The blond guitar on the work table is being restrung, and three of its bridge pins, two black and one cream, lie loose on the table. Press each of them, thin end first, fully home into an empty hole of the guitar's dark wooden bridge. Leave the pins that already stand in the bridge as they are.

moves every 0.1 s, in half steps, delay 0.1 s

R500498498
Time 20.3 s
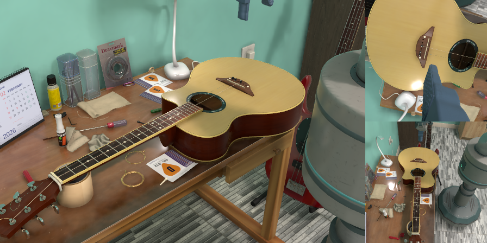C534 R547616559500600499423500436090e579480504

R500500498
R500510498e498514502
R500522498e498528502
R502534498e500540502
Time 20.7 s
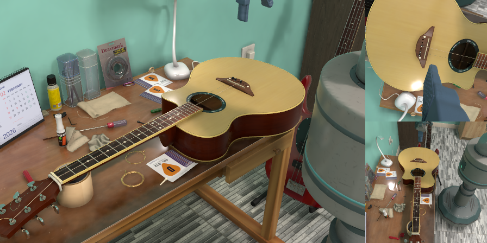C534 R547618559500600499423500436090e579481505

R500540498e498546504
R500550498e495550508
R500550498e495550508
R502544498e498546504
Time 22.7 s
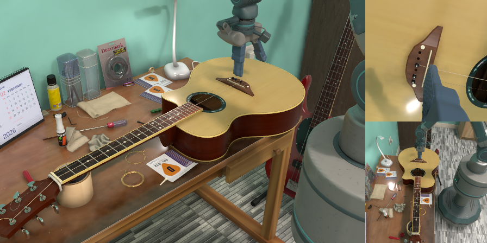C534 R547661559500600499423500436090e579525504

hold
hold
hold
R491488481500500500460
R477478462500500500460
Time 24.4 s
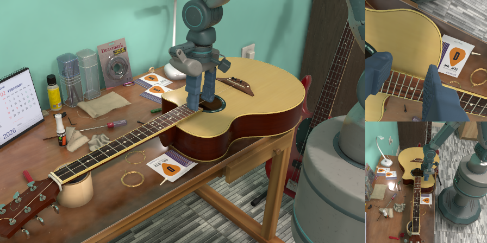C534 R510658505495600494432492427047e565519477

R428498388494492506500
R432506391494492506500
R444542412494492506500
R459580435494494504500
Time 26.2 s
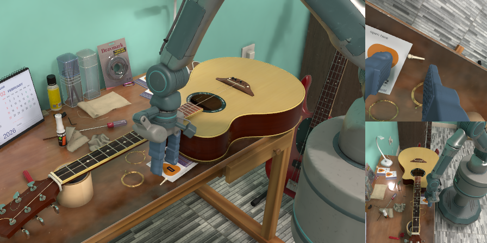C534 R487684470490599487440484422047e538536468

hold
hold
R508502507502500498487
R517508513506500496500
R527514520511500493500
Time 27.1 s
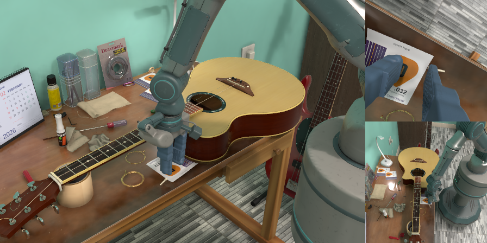C534 R494688476499600498439498421034e537538468

R511522509
R506518502
R504512500
hold
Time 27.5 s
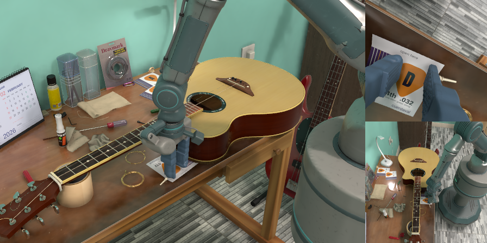C534 R496693478501600501439502421034e534541468

hold
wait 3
R500496498
R495496492
R491496485
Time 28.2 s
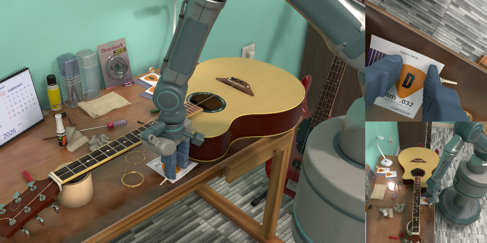C534 R496693478501600501439502421034e534542468

R491498483
R491496485
R493496489
R496496494
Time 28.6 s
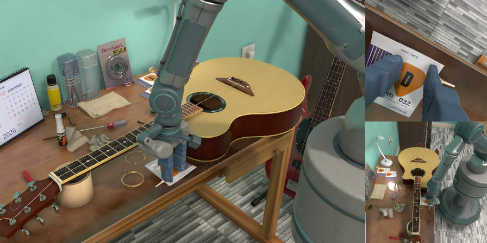C534 R494693475501600502439502421034e533542466

R500488498
R500478498
R495472490494500506500
R488472479489498509500
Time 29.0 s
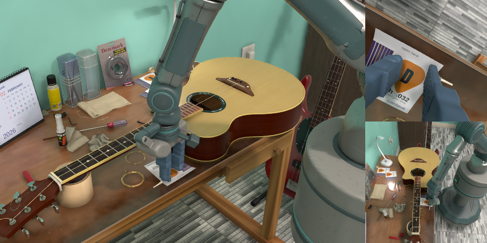C534 R493691474501600502439502421034e534541465

R480478470485498511500
R477488464483500513500
R478494470485500511500
R486494479489500507500
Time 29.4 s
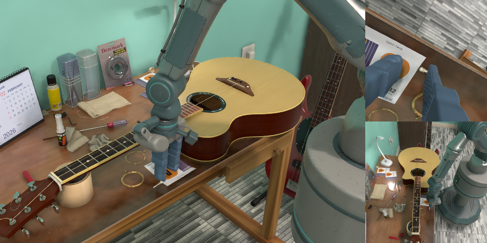C534 R489687468494599492440490421034e536538465

R493496489
R498496496
hold
hold
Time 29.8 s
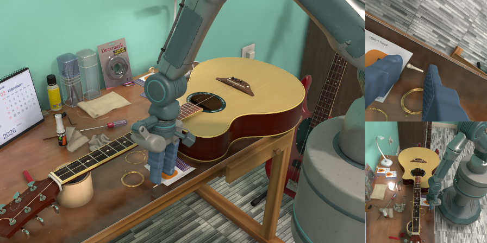C534 R486687465491599488440484421034e536538466

R498506502500510500500
R496514504500522500500
R492522503500530502500
R492524501500532502500
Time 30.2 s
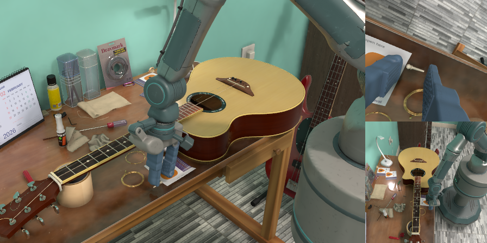C534 R485689466489599489432484428034e535540466

R496520502500522500500
R500516502500508500500
R502508502
R500506500
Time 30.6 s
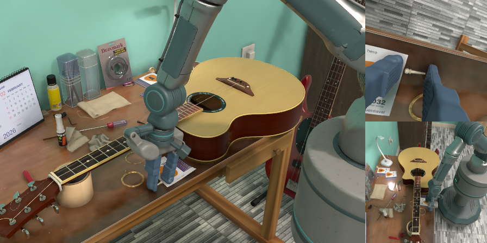C534 R484693466488599490424485437033e532543466

hold
R500506498498500502494
hold
hold
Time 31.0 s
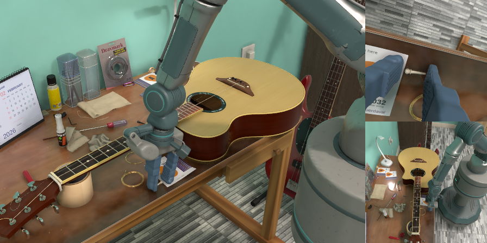C534 R484693466489599490423485438033e532543466

hold
R498504498500498502497
hold
hold
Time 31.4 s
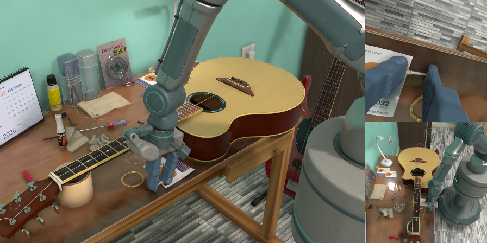C534 R484694466489599491424486437027e532543466

R498504498498500504496
R498504498498500504509
hold
hold
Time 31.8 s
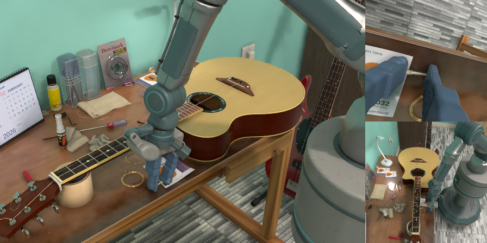C534 R484694466488599491424485437027e532543466

R498478498
R500448498
R502412500498504500500
R504390500498510500500
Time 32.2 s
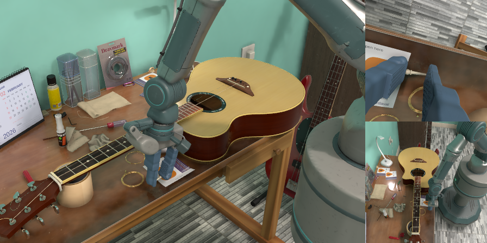C534 R484687466487599490424484437027e535540465

R504376504498522498500
R507378513496534496500
R515404547494544496500
R524434584494550496500
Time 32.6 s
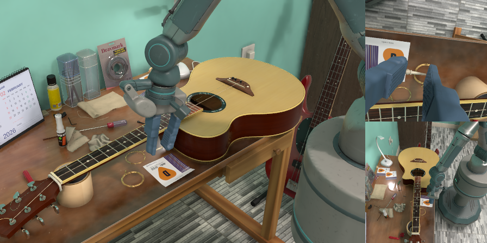C534 R485662468487599490413484453027e550525463

R528466608494554494500
R530486613496558494500
R530496615498562494500
R530498615498564494500
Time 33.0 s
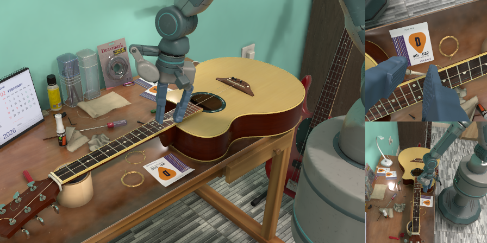C534 R490656490487599491401486492027e559521471

R530498611498564494500
R530500609500564494500
R528498608500566494500
R528498608500568494500
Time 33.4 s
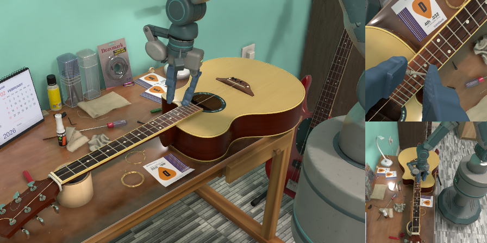C534 R497656513488599495408490538027e561522481

R530500609502568494500
R530500607504566494500
R528498606504566494500
R528498608506568494500
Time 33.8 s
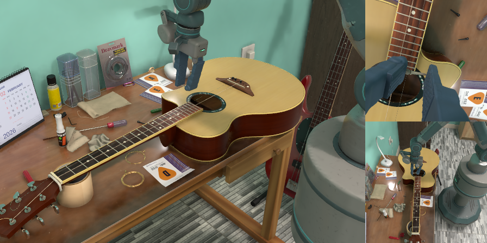C534 R503656536491600501437494577027e562525490

R530498611506566496500
R530498611508564497500
R530498611508562497500
R528498610508560497500
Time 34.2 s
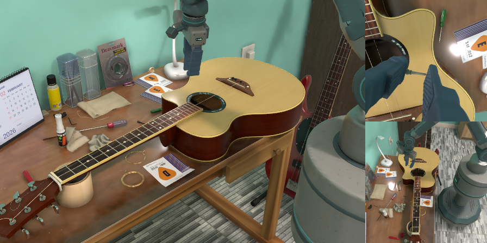C534 R509656559496600507480492598027e563530499

R530498615508556497500
R530502615510552497500
R527522598510546499500
R521542574508536499500
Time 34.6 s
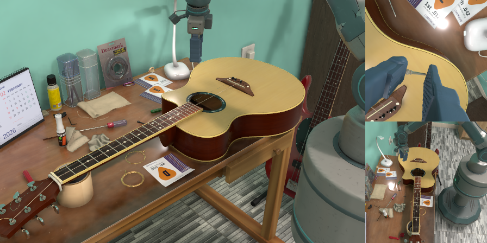C534 R515656580502599512515488598027e563537510

R511550543506522498500
R503546516504512500500
R500526502
R500508498
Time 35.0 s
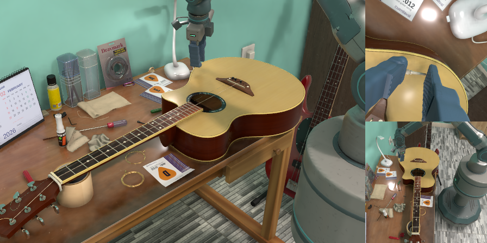C534 R518666591505599515534484593027e561546518

hold
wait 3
R500498496
hold
hold
